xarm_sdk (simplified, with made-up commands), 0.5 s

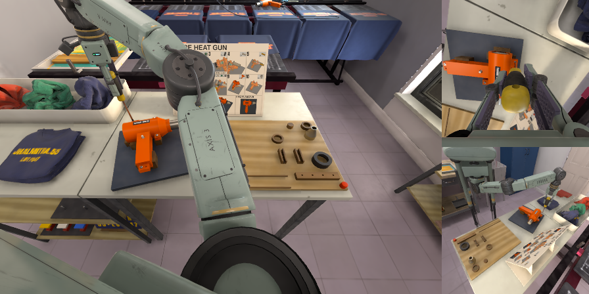R 596 535 223, -4 6 -100, 75 67 1, 30. Base. Head 20 50. Camera 228 26 536, 60 22 -77, 34 -94 0
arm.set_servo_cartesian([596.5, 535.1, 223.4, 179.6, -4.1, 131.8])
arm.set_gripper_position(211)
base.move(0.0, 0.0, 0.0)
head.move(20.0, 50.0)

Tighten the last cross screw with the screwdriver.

arm.set_servo_cartesian([600.5, 536.0, 221.3, 179.9, -3.9, 65.5])
arm.set_gripper_position(152)
base.move(-0.1, -0.1, 0.0)
